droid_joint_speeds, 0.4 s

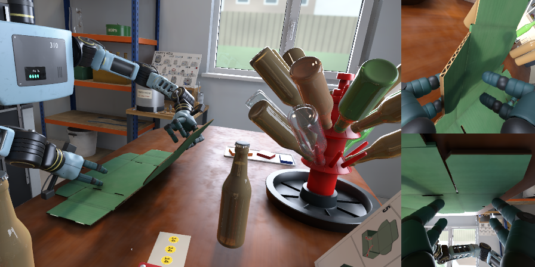R joints 70 73 -109 124 -58 25 14, 337 -100 780, 5 80 -60, -100 6 0, 72, tips 18 -44 132, 19 44 132, -19 44 131, -19 -44 131. L joints 63 47 -78 90 -69 33 -96, 574 67 855, 34 -77 -53, -55 -63 56, 34, tips 19 25 110, 19 -25 109, -19 -26 110, -19 25 109. Torso joints 621. Base. Camera 811 -697 1136, -23 93 -29, 96 26 7

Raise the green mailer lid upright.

[0.00, 0.00, 0.00, 0.00, 0.00, 0.00, 0.00, 0.35, 0.000, 0.000, 0.000, 0.000, 0.000, 0.000, 0.000, 0.000, 0.000, 0.000, 0.000, 0.000, -0.71, 0.35, 0.54, 0.52, 0.50, -0.14, -1.27, 0.70, 0.000, 0.000, 0.000, 0.000, 0.000, 0.000, 0.000, 0.004, -0.004, 0.000, 0.000, 0.000, 0.000, 0.000, 0.000, 0.000]
